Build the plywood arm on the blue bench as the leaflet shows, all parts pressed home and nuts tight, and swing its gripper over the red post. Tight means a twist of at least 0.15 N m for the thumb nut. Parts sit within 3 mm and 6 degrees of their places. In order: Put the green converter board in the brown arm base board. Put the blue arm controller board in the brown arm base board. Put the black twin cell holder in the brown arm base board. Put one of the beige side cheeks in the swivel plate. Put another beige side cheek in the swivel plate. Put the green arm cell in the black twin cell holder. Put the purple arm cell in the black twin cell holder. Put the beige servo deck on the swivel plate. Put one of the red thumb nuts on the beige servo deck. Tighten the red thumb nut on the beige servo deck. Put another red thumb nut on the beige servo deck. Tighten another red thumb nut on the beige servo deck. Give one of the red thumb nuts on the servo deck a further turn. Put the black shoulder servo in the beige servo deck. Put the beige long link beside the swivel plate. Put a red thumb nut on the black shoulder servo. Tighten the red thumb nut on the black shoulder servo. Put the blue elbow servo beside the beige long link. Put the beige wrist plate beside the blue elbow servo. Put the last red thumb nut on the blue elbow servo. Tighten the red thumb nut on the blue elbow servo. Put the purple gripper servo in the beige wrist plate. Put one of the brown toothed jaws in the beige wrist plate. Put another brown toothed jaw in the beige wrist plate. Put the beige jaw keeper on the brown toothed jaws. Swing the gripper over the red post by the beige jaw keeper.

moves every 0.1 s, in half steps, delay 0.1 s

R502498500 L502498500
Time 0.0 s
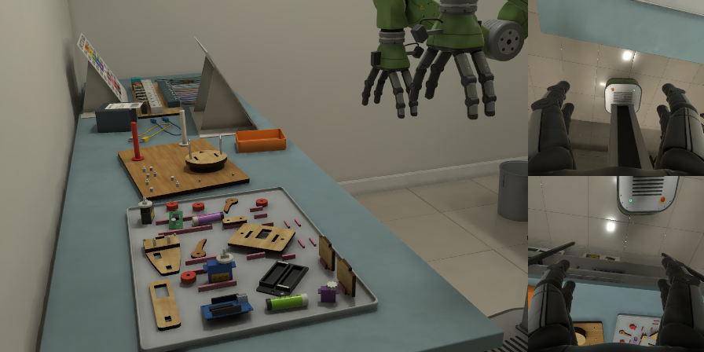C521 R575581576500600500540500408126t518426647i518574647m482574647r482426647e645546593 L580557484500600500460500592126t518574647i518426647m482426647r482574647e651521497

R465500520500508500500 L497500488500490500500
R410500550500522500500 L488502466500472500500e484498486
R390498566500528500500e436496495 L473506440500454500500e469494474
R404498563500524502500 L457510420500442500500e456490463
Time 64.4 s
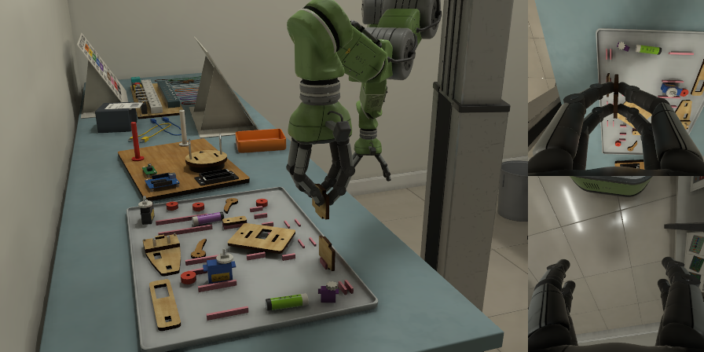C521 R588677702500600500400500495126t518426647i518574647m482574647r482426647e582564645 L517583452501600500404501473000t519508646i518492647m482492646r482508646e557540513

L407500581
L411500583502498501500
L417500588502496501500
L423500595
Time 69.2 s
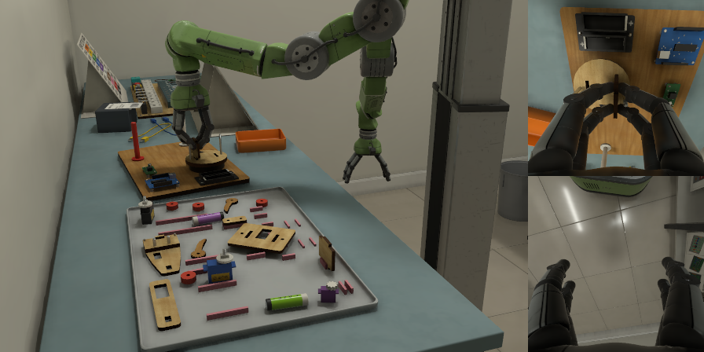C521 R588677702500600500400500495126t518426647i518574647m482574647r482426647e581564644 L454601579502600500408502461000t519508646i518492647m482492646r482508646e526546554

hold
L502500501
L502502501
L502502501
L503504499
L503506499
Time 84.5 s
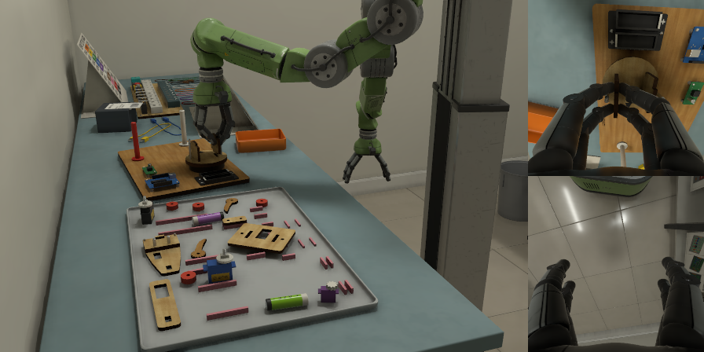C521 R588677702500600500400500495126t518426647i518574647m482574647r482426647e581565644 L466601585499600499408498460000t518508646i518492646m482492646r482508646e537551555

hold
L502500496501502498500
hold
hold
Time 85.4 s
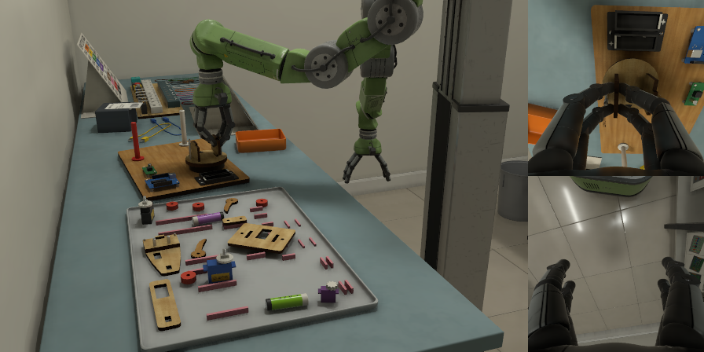C521 R588677702500600500400500495126t518426647i518574647m482574647r482426647e581565644 L466601584499600500408499462000t518508646i518492646m482492646r482508646e537551554

L501506498
L503506499
L503506499
L501506498
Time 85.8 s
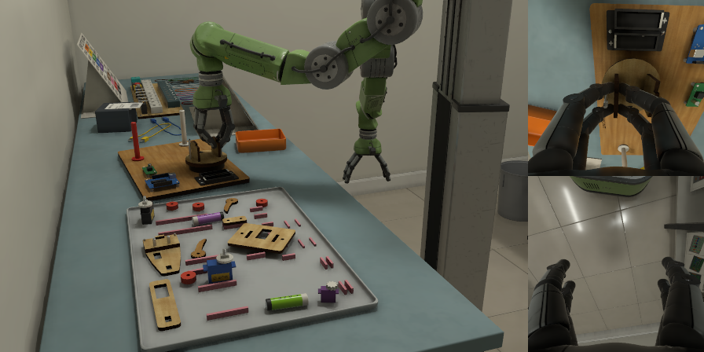C521 R588677702500600500400500495126t518426647i518574647m482574647r482426647e581565644 L466603584499600500408499462000t518508646i518492646m482492646r482508646e537551554

L501506498
L503504499
L503504497
hold
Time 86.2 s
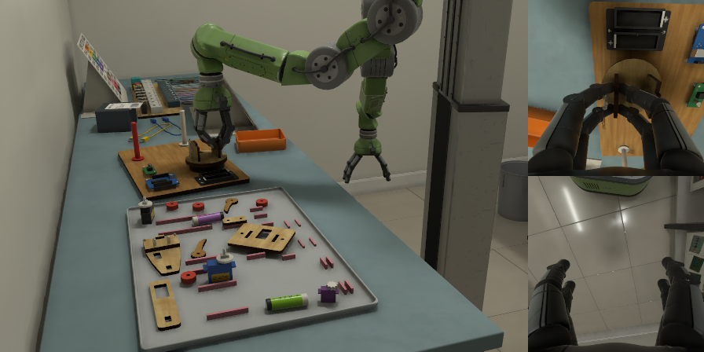C521 R588677702500600500400500495126t518426647i518574647m482574647r482426647e581564644 L466604585499600500407499462000t518508646i518492646m482492646r482508646e537551554

hold
Li500518491m500519490r500482491
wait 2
L503502499t500494497i500509496m500510496r500491496
L503498499t500499500i500501500m500500501r500499500
L501498498502498501500t500501500i500499500m500499500r500501500
L501498498t500501500i500499500m500498500r500501500
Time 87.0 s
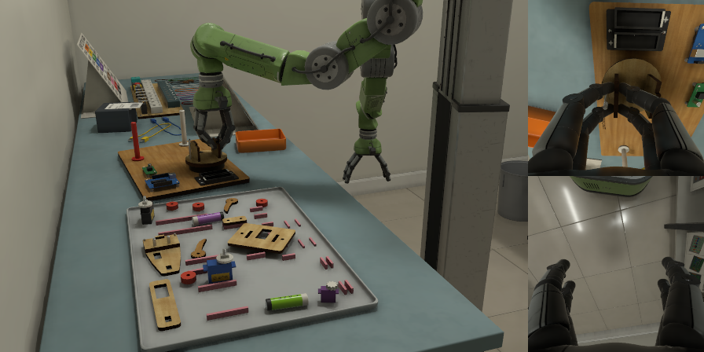C521 R588677702500600500400500495126t518426647i518574647m482574647r482426647e581565644 L466603585499600500408499462002t518509646i518491647m482491647r482509647e537551554

L503492497t500502499i500498499m500498499r500502499
L503484499t500503499i500498499m500498499r500502499
L501468498t500506500i500494500m500495500r500506500
L503454499t500504500
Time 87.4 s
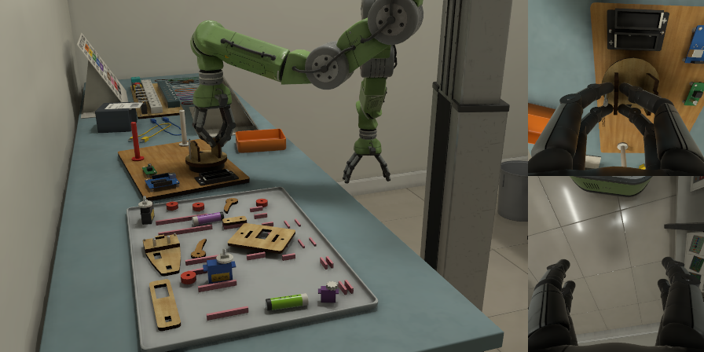C521 R588677702500600500400500495126t518426647i518574647m482574647r482426647e581565644 L466601585499600501408499461007t518512646i518489646m482488646r482511646e537551554

L501448498t500503501
L501452498
L501468498
hold
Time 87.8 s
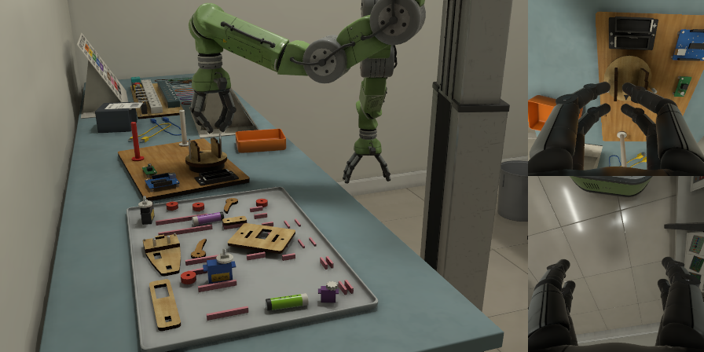C521 R588677702500600500400500495126t518426647i518574647m482574647r482426647e581565644 L466591585498600501408499461016t518516647i518484647m482484647r482516647e536548554

hold
hold
hold
L510498467498502499500t500505500i500495500m500494500r500505500
L517498431496502500500t500511500i500489500m500489500r500511500
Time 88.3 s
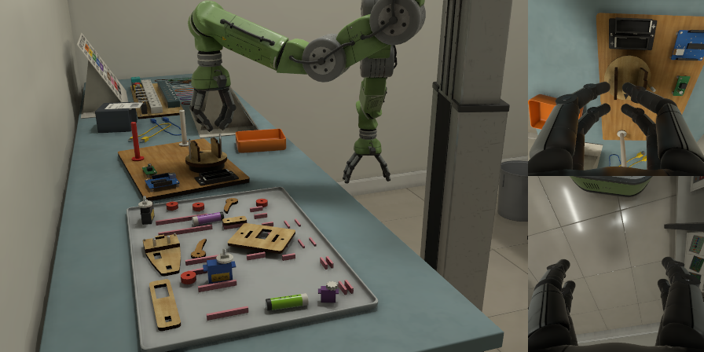C521 R588677702500600500400500495126t518426647i518574647m482574647r482426647e581565644 L466591584499600501408499462016t518516647i518484647m482484647r482516647e536547555

L525498399494502499500t500516500i500484500m500484500r500516500
L529498381493502497500t500518500i500482500m500482500r500518500
L526498372493504497500t500515500i500484500m500483500r500516500
L520500371493504497500m500489500r500511500
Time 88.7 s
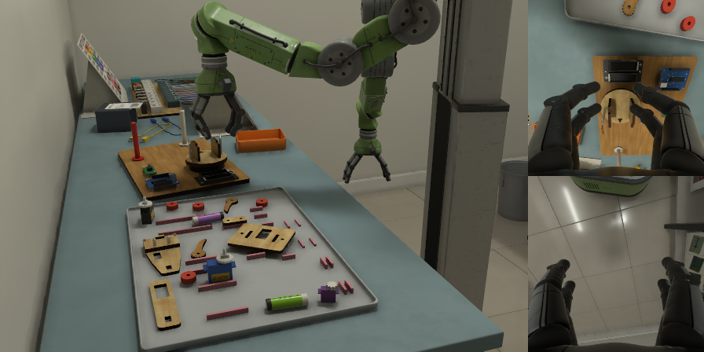C521 R588677702500600500400500495126t518426647i518574647m482574647r482426647e581565644 L471590563500600497407499463051t518534647i518467647m482467647r482533647e542548547

L516500371491504496500
L513500372490504498500t500502500
L512498370490504498500
L515498369493502497500
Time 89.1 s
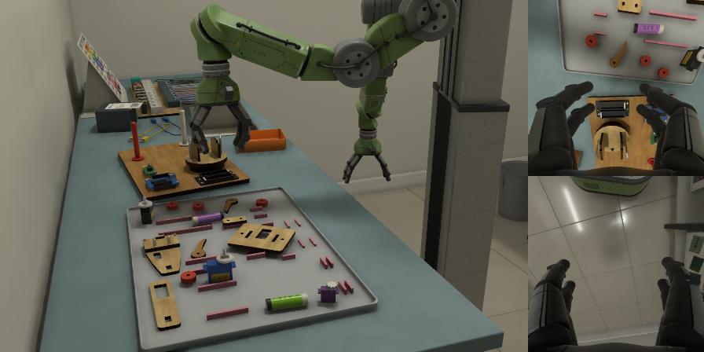C521 R588677702500600500400500495126t518426647i518574647m482574647r482426647e581565644 L474590535501600492406498466066t518541647i518459647m482459647r482541647e548548540

L520500371493502497500
L524500373490504498500
L530498373490504498500
L535498373492502499500
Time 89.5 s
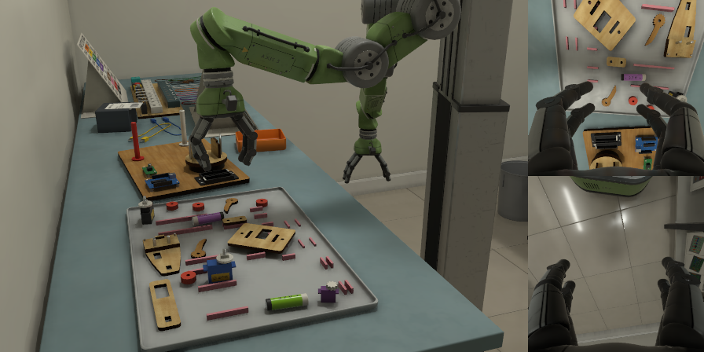C521 R588677702500600500400500495126t518426647i518574647m482574647r482426647e581565644 L478590508503599487405498468066t518541647i518459647m482459647r482541647e549547534

L540498376492502499500
L545498378491504496500
L549498380491504496500
L549498380490504498500
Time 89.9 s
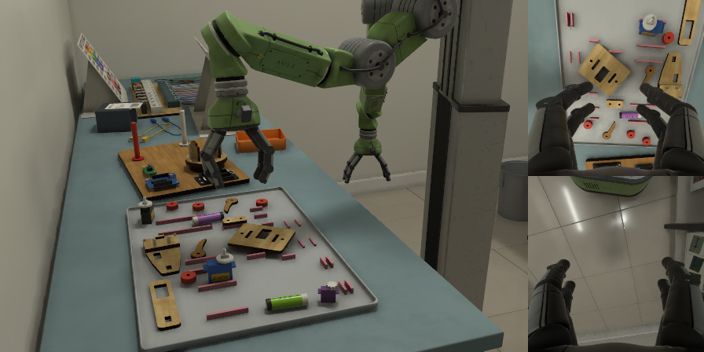C521 R588677702500600500400500495126t518426647i518574647m482574647r482426647e581565644 L487590482504598482404499471066t518541647i518459647m482459647r482541647e551546528

L547498379490504498500
L547498379491502496500
L542498376491502496500
L536498376490504498500
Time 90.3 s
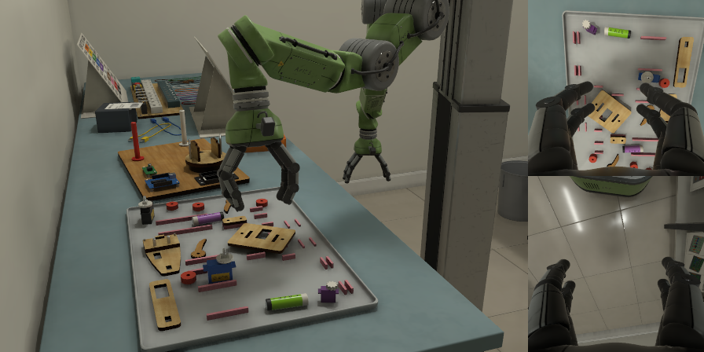C521 R588677702500600500400500495126t518426647i518574647m482574647r482426647e581565644 L497589457506597477404500473066t518541647i518459647m482459647r482541647e551546521

L531500376490504498500
L529508380488504497500
L525538399
L519568428
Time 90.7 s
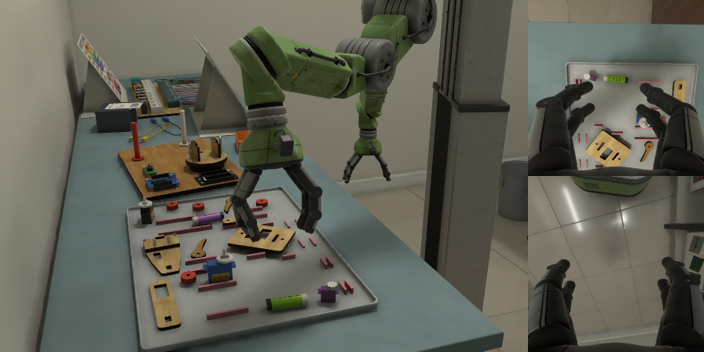C521 R588677702500600500400500495126t518426647i518574647m482574647r482426647e581565644 L503591431508595471403500475066t518541647i518459647m482459647r482541647e547544509

L511572461
L504556486
L502532501
hold
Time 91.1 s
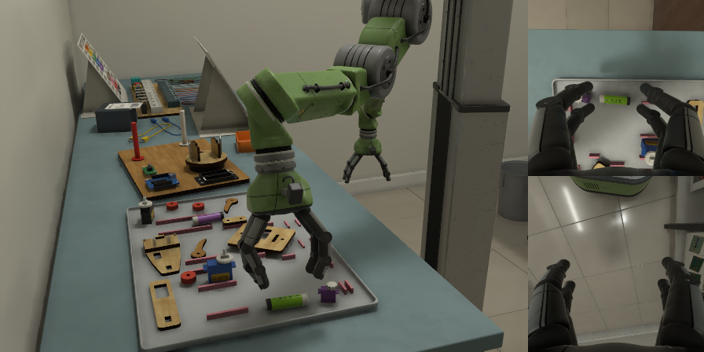C521 R588677702500600500400500495126t518426647i518574647m482574647r482426647e581565644 L505605424508595471403501475066t518541647i518459647m482459647r482541647e546546504

hold
hold
hold
hold
hold
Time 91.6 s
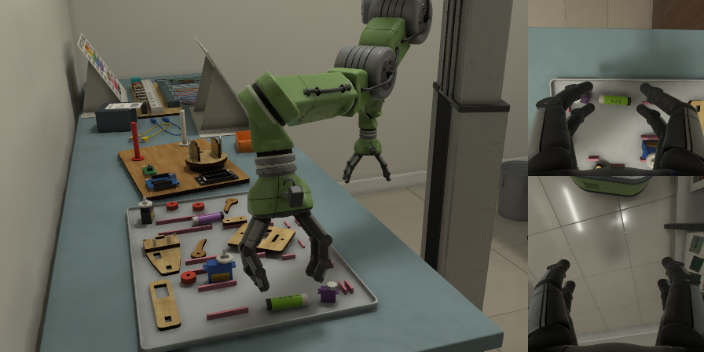C521 R588677702500600500400500495126t518426647i518574647m482574647r482426647e581565644 L505605424508595470403500475066t518541647i518459647m482459647r482541647e547546504

L501498503
hold
hold
hold
L502510501
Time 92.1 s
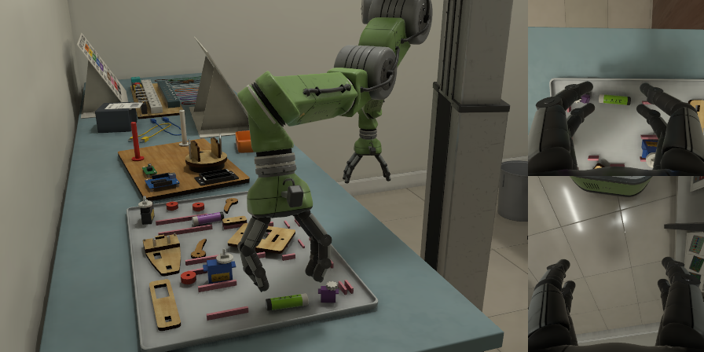C521 R588677702500600500400500495126t518426647i518574647m482574647r482426647e581565644 L505605424508595470403500475066t518541647i518459647m482459647r482541647e547547504

L503522499
L503528497
L501528498
L500526500500500500500
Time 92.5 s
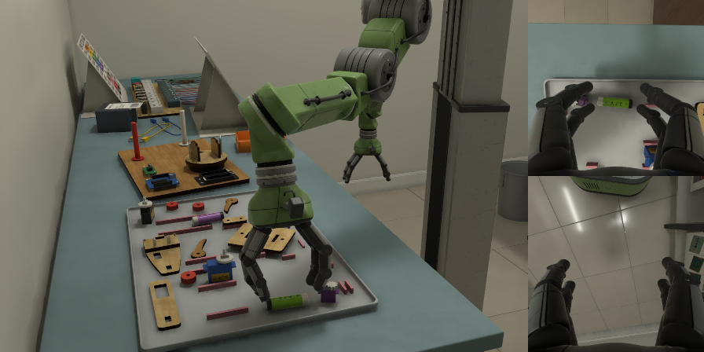C521 R588677702500600500400500495126t518426647i518574647m482574647r482426647e581565644 L505610424508595470403500475066t518541647i518459647m482459647r482541647e547547504

L501520503
L502514501
L502512501
L502506501
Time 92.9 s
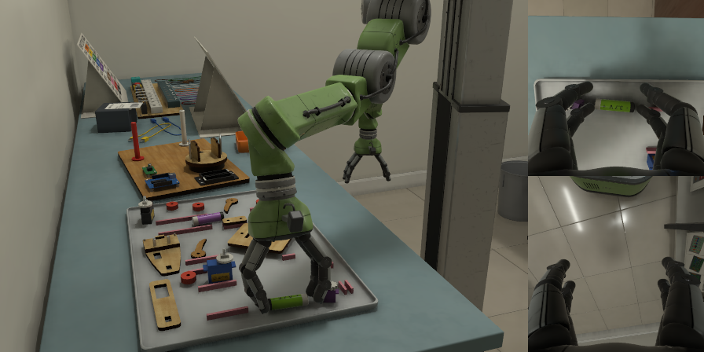C521 R588677702500600500400500495126t518426647i518574647m482574647r482426647e581565644 L505614424508595470403500475066t518541647i518459647m482458647r482541647e546548504

hold
hold
Lt500494500i500506500m500506500r500494500
Lt500489500i500511500m500511500r500489500
Lt500498500i500503500m500503500r500497500
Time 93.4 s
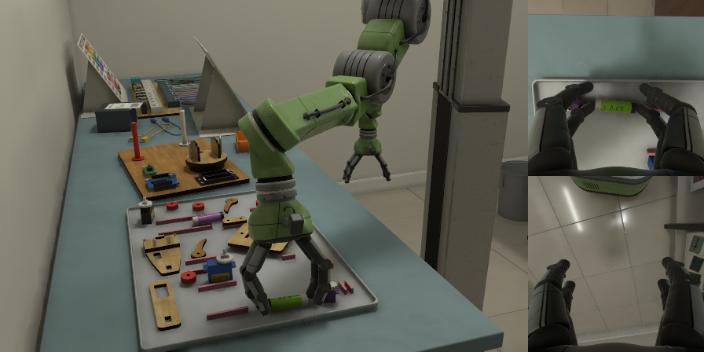C521 R588677702500600500400500495126t518426647i518574647m482574647r482426647e581565644 L505615424508595470403500475061t518539647i518461647m482460647r482539647e546548504

Lt500496499i500508499m500510499r500491499
Lt500494498i500512497m500517497r500483497
Lt500489497i500517495m500522495r500479495
Li500512497
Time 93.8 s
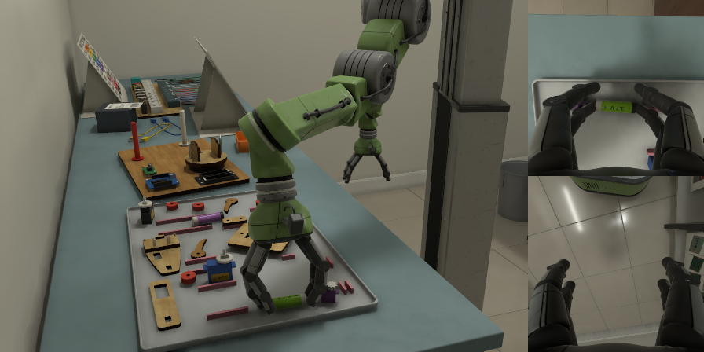C521 R588677702500600500400500495126t518426647i518574647m482574647r482426647e581565644 L505615424508595470403500475042t518531646i518473645m482462647r482538647e546548504

Lt500496499m500520496
Li500501500
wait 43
L502494501
L502490501
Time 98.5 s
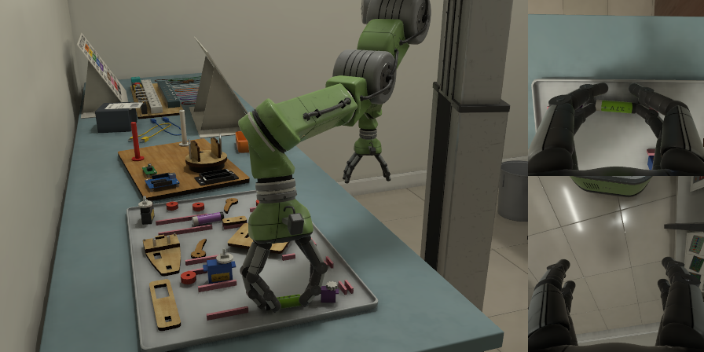C521 R588677702500600500400500495126t518426647i518574647m482574647r482426647e581565644 L505615424508595470403500475028t518525644i518481643m482462647r482538647e546548504

L502486501
L502478501
L502458501
L502438501
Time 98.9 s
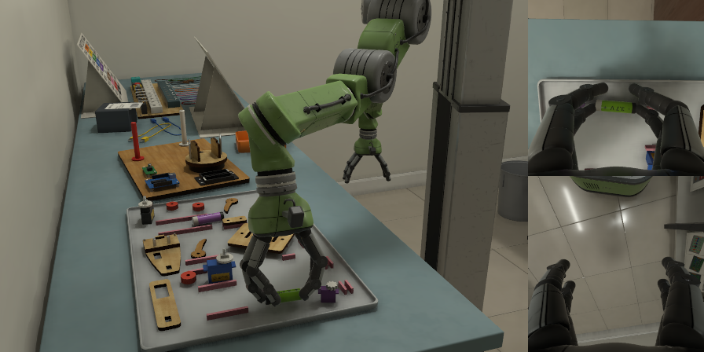C521 R588677702500600500400500495126t518426647i518574647m482574647r482426647e581565644 L505612424508595470403500475028t518525644i518481643m482462647r482538647e546548504

L501428503
L501428503
L502438501
L502454501
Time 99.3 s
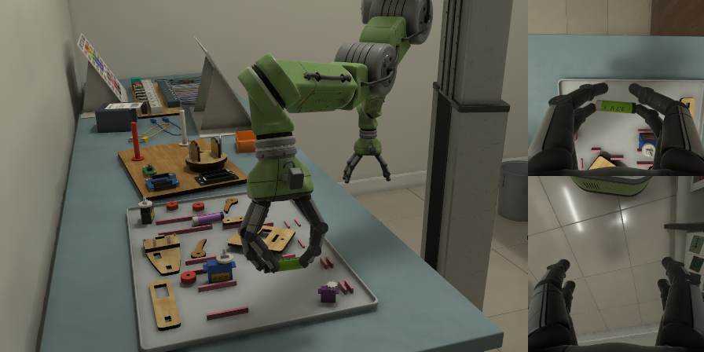C521 R588677702500600500400500495126t518426647i518574647m482574647r482426647e581565644 L505597424507595470403500475028t518525644i518481643m482462647r482538647e547545504

L500474500
L500490500
hold
hold
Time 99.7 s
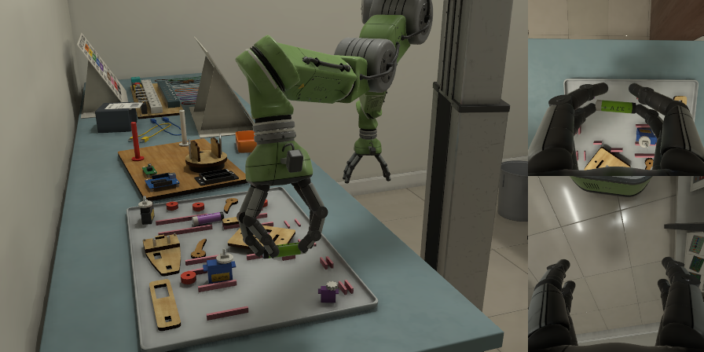C521 R588677702500600500400500495126t518426647i518574647m482574647r482426647e581565644 L505593424508595470403500475028t518525644i518481643m482462647r482538647e546543503

hold
L494498532500498500500
L483498567
L477498597500496500500
L473498610500494500500
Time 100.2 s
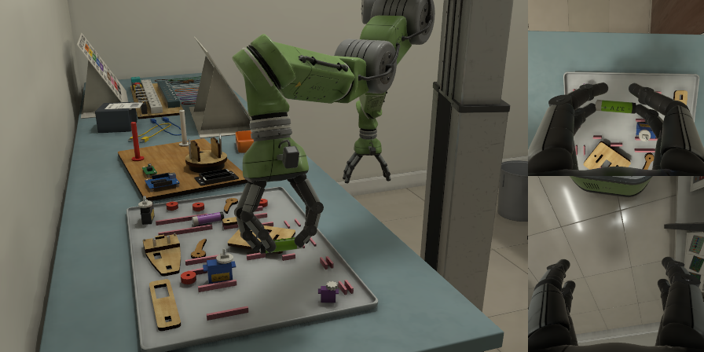C521 R588677702500600500400500495126t518426647i518574647m482574647r482426647e581565644 L503593430508595470403500475028t518525644i518481643m482462647r482538647e547544508

L470498618
L470500618501496498500
L468500617501494498500
L466500616503494499500
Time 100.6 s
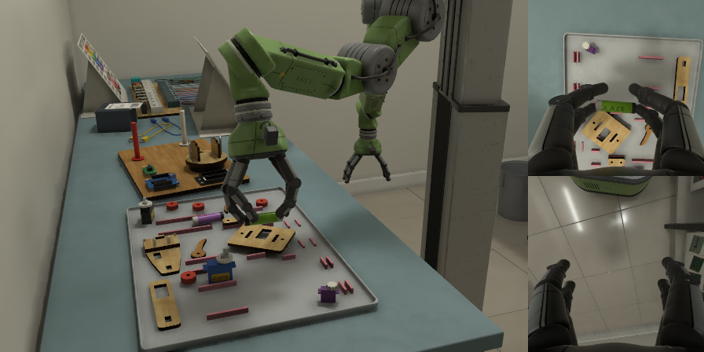C521 R588677702500600500400500495126t518426647i518574647m482574647r482426647e581565644 L497592454509595470404500472028t518525644i518481643m482462647r482538647e550548520

L464500615502494501500
L462500615502494501500
L463500617
L465500618503496499500
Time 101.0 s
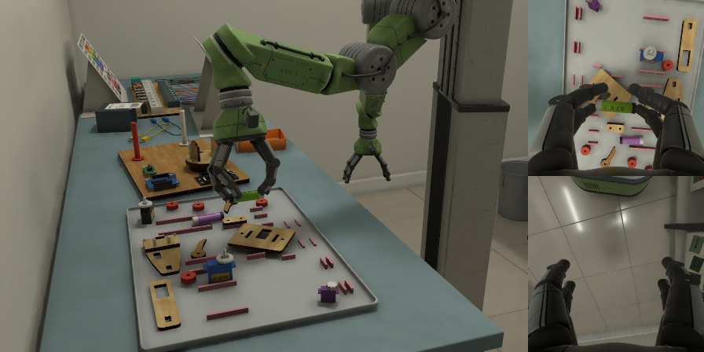C521 R588677702500600500400500495126t518426647i518574647m482574647r482426647e581565644 L489592478510595470405500467028t518525644i518481643m482462647r482538647e551548529

L470500618503494499500
L471500619
L475500620502496501500
L476500618502494501500
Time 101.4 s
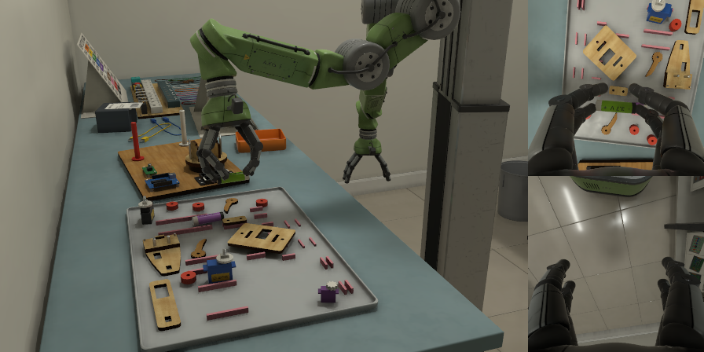C521 R588677702500600500400500495126t518426647i518574647m482574647r482426647e581565644 L482592503512595471407500464028t518525644i518481643m482462647r482538647e549548534

L476500618502494501500
L476498618502494501500
L473498619e463480534
Re500498504 L470500618503496499500e457472538
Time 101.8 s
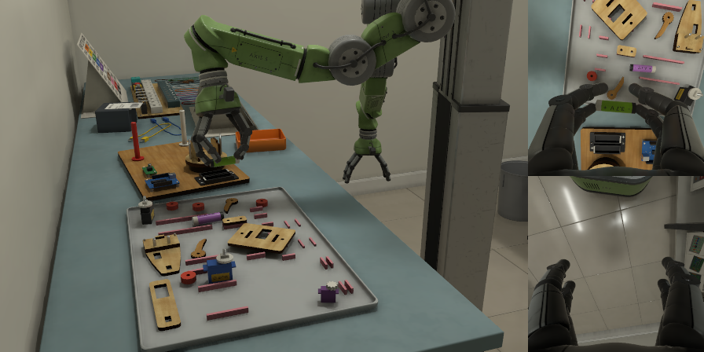C521 R588677702500600500400500495126t518426647i518574647m482574647r482426647e581565644 L477592528512595471408500461028t518525644i518481643m482462647r482538647e545546541

L470502618503494499500e453478542
L472510612502494501500e455486543
Re499502497 L478526589502496501500e464504537
L486546557
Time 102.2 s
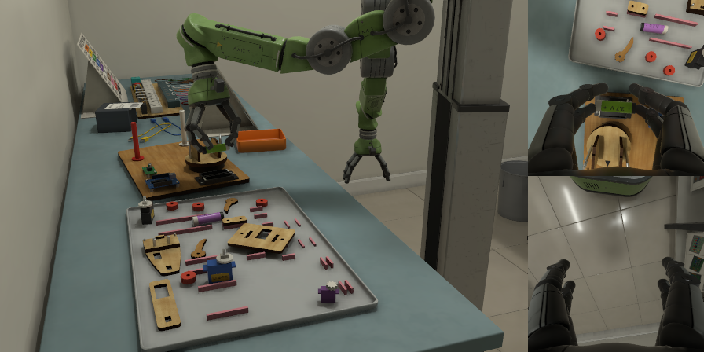C521 R588677702500600500400500495126t518426647i518574647m482574647r482426647e581565644 L470594553514595471410501457028t518525644i518481643m482462647r482538647e535541549

L494554528
L500552509
L503540499
L502528496
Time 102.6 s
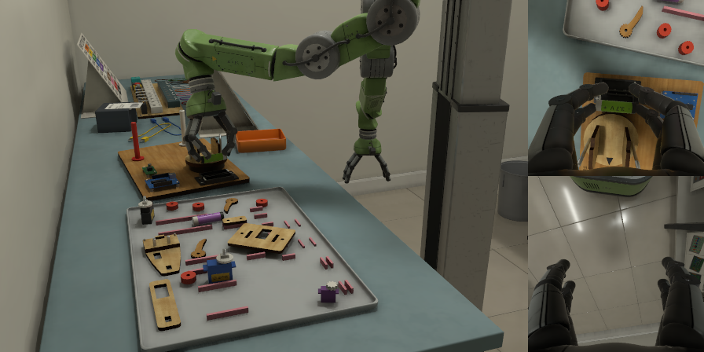C521 R588677702500600500400500495126t518426647i518574647m482574647r482426647e581565644 L468604561515595472410501457028t518525644i518481643m482462647r482538647e532546553

L501514498
hold
hold
hold
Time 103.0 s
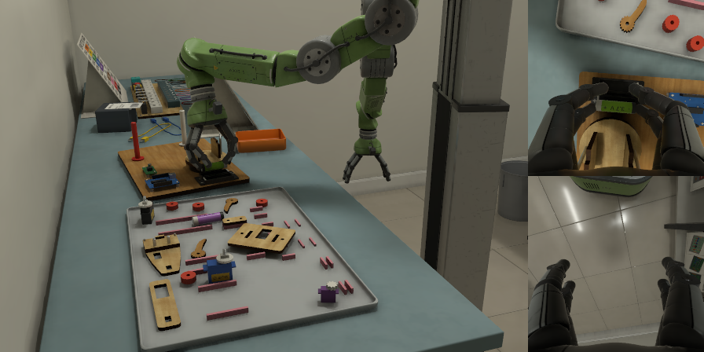C521 R588677702500600500400500495126t518426647i518574647m482574647r482426647e581565644 L468608561514595472410501457028t518525644i518481643m482462647r482538647e532548553

hold
hold
hold
L502498496
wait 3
L502502495499498502500
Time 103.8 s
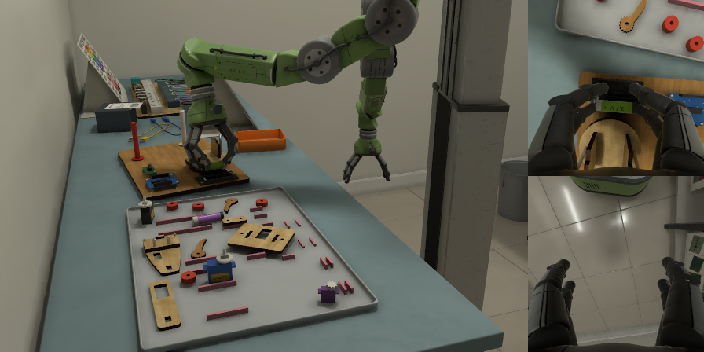C521 R588677702500600500400500495126t518426647i518574647m482574647r482426647e581565644 L468608560514595472410501457028t518525644i518481643m482462647r482538647e532548553

L501502492498498504500
hold
L502500496
hold
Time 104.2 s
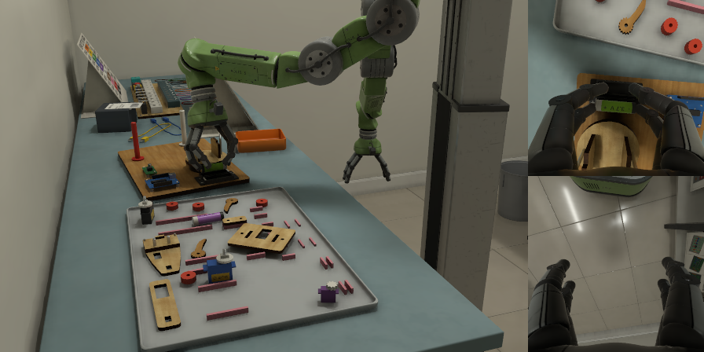C521 R588677702500600500400500495126t518426647i518574647m482574647r482426647e581565644 L468608560513595472410499456028t518525644i518481643m482462647r482538647e533548552

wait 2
L502500501
L502502501
L503502499
L503504499
